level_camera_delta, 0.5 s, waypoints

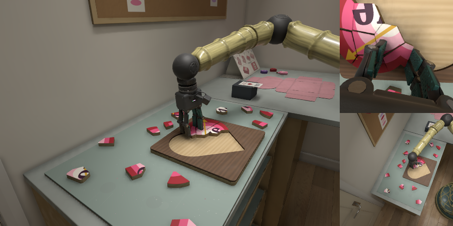R 67 366 698, 9 99 6, -82 11 -57, 49. Camera 417, -2 40 92, 100 4 0

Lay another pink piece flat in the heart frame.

R500500500501500499515
